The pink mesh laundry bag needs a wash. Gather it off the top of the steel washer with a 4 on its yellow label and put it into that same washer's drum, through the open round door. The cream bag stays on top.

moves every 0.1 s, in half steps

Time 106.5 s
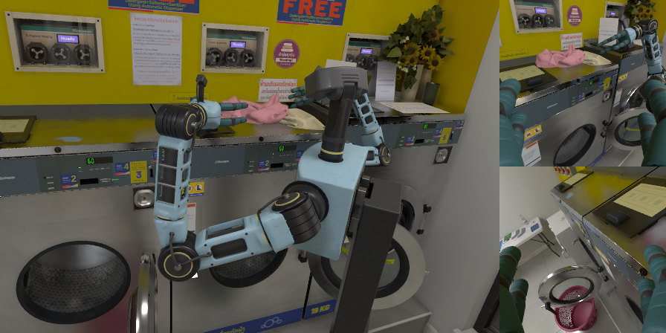C523 R551571579406534492506538592112t519434631i519566631m481566631r481434631e637619576 L488560479533510594595497468112t519566631i519434631m481434631r481566631e475630417

R503498497t500501500i500499500m500499500r500501500 L503500497
R496498513501502496500t500512500i500488500m500488500r500512500
R488498538502502492500
R476498568504504487500t500505500i500496500m500496500r500504500
R463500593506508481500t500507501i500488502m500488502r500512502
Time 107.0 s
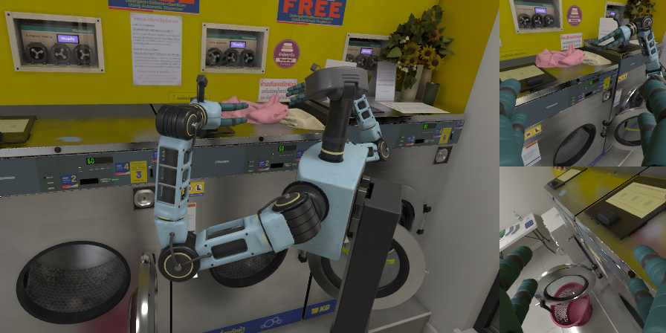C523 R548571588409540494510537593095t519444632i519556632m481556632r481444632e636616579 L489560479533510594595497468112t519566631i519434631m481434631r481566631e475630417

R456502610509510480500t500502500i500497500m500497500r500503500
R453502617509512478500t500508501i500487501m500487501r500513501
R455502618509512478500t500517500i500475499m500475499r500525499
R456504616509514478500t500502500i500497500m500497500r500503500
R456504616511514480500t500492498i500511498m500511498r500489498
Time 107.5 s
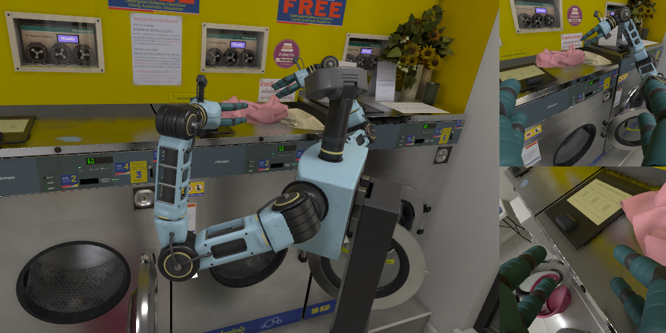C523 R537572615417556503522528593068t519456632i519539633m481539633r481461633e624604590 L488560480532510594595497468112t519566631i519434631m481434631r481566631e475630417

R454506615511516480500
R453506617511518478500t500494499 L501498496
R453506617511520478500
R454508615512520477500
R454510615514522477500e396468521
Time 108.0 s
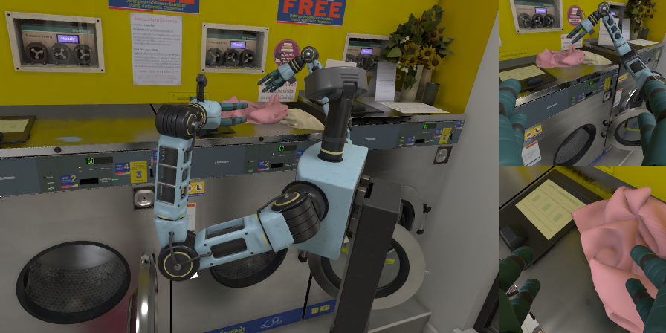C523 R527575643429568516537517591090t519447631i519553631m481553631r481447631e602598600 L488560480532510594595497468112t519566631i519434631m481434631r481566631e475630417

R456512610514524477500e404462511
R459512605516524478500
R466512586515522480500
R474508565514518482500
R487504540510514489500
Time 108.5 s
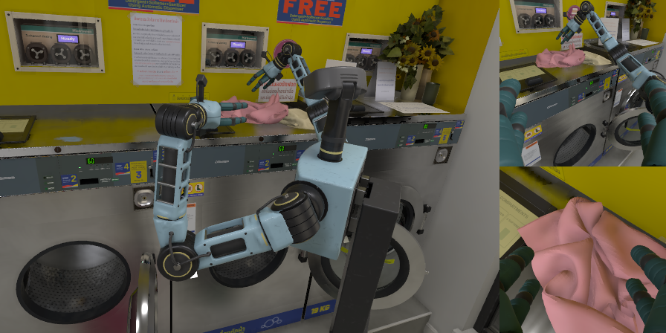C523 R518578664444577531551502586090t519447631i519553631m481553631r481447631e582589600 L488560480532510594595497468112t519566631i519434631m481434631r481566631e475630417

R496500518506508494500
hold
hold
hold
hold
hold
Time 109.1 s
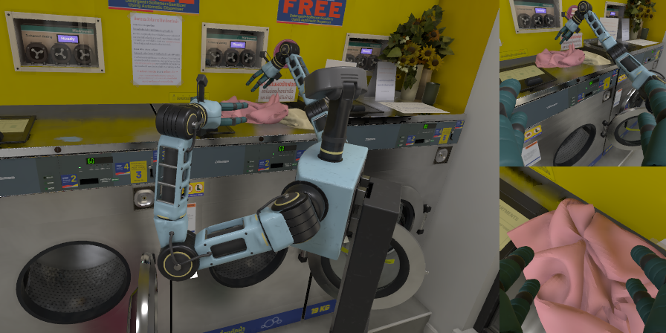C523 R518578666446577534553500585090t519447631i519553631m481553631r481447631e580587600 L489560480533510594595497468112t519566631i519434631m481434631r481566631e475630417

hold
R500496494
hold
hold
hold
R496518505500504494500t500505500i500495500m500495500r500505500
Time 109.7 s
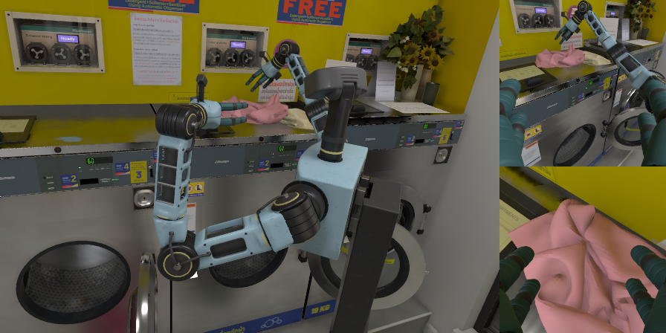C523 R518578665446577534553500585090t519447631i519553631m481553631r481447631e580587600 L488560480533510594595497468112t519566631i519434631m481434631r481566631e475630417

R491540516500506487500
R484566529498510480500t500505500i500495500m500495500r500505500
R482580536499512477500t500505500i500495500m500495500r500505500
R482584534500512475500t500505500i500495500m500495500r500505500
R484578529499512477500t500505500i500495500m500495500r500505500
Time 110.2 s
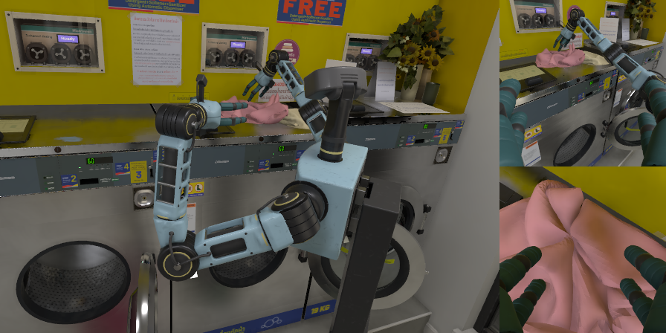C523 R515593672460584537558493581075t519455631i519546631m481546631r481454631e574588599 L488560480533510594595497468112t519566631i519434631m481434631r481566631e475630417

R489568520501510479500t500505500i500495500m500495500r500505500
R494558513500508481500t500505500i500495500m500495500r500505500
R498550508501508484500t500505500i500495500m500495500r500505500
R499542504500506487500t500505500i500495500m500495500r500505500
R499528502501504492500t500505500i500495500m500495500r500505500
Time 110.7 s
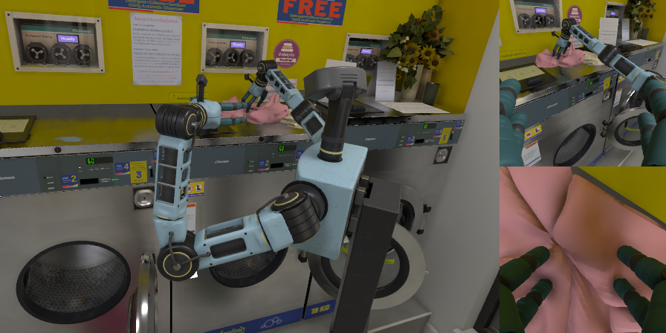C523 R513606676475589538562484577061t519462631i519539631m481539631r481461631e567590598 L488560480533510594595497468112t519566631i519434631m481434631r481566631e475630417

Rt500505500i500495500m500495500r500505500
R501502496t500505500i500495500m500495500r500505500
Rt500505500i500495500m500495500r500505500
Rt500505500i500495500m500495500r500505500
Rt500505500i500495500m500495500r500505500
